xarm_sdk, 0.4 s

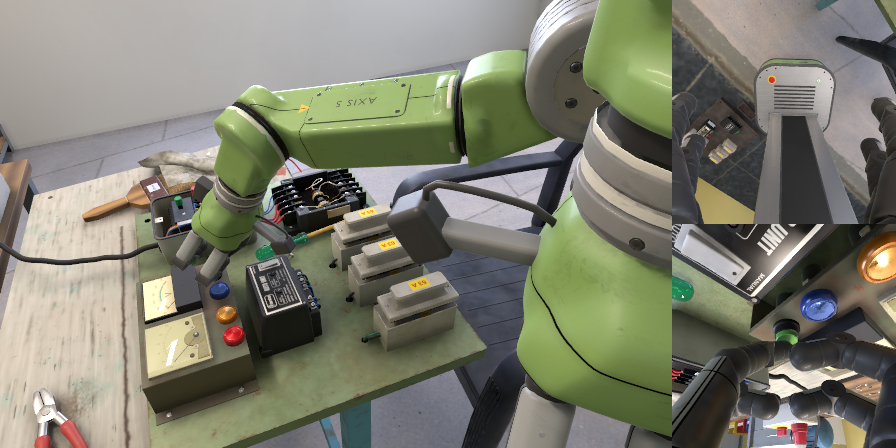R 735 -149 826, 47 0 -88, 1 100 0, 0, tips 0 0 147, 18 12 108, -18 11 108, -18 -11 108. L 311 68 1032, 0 0 -100, 0 -100 0, 126, tips 18 74 147, 18 -74 147, -18 -74 147, -18 74 147. Camera 352 218 1277, 35 -70 -62, -91 -41 -5
right.set_servo_cartesian([735.2, -148.9, 825.8, 180.0, 27.9, 179.4])
right.set_gripper_position(0)
right.move_thumb(0.4, -0.2, 146.9)
right.move_index(18.4, 11.5, 108.4)
right.move_middle(-18.4, 11.3, 108.1)
right.move_ring(-18.4, -11.3, 108.1)
left.set_servo_cartesian([310.5, 67.7, 1032.5, 179.9, -0.2, 0.0])
left.set_gripper_position(850)
left.move_thumb(18.4, 74.0, 146.6)
left.move_index(18.4, -74.1, 146.5)
left.move_middle(-18.4, -74.1, 146.5)
left.move_ring(-18.4, 74.1, 146.5)

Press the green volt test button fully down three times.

right.set_servo_cartesian([734.5, -148.6, 814.5, 180.0, 27.9, 179.4])
right.move_thumb(0.5, 0.0, 146.9)
right.move_index(18.4, 11.4, 108.2)
right.move_middle(-18.4, 11.1, 108.0)
right.move_ring(-18.4, -11.1, 108.0)
left.set_servo_cartesian([310.9, 67.7, 1032.3, 179.9, -0.2, 0.0])
